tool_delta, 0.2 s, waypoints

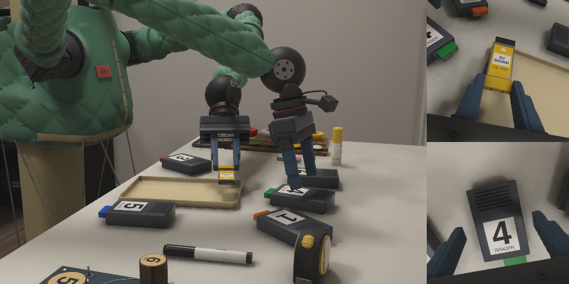R 173 276 885, 21 97 -12, -49 0 -87, 84. L 25 275 972, 1 60 -80, -100 0 -1, 33. Camera 336, 0 23 97, 100 0 0

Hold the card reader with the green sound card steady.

R500500500 L499504507489500508489
